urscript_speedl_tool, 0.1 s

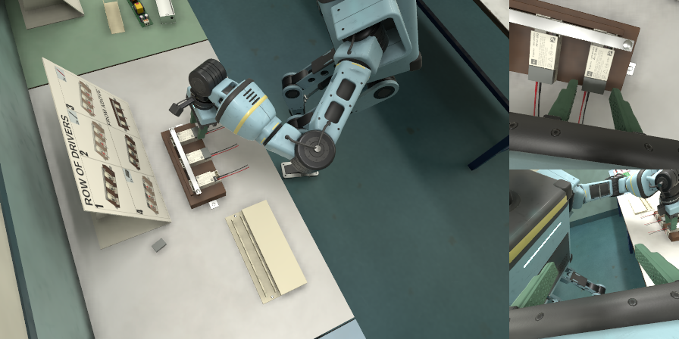R 21 657 1025, 50 35 -79, -86 10 -50, 110. L -83 933 572, -16 98 -7, -42 0 91, 46. Base. Camera 1005, 8 90 43, 100 -9 0

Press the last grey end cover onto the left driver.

speedl(in_tool([0.000, 0.000, 0.000, 0.00, 0.00, 0.00]), a=5) # right
rq_move(0) # right
speedl(in_tool([-0.006, 0.001, -0.120, -0.01, 0.26, 0.17]), a=5) # left
rq_move(148) # left
set_base([0.000, 0.000, 0.00])
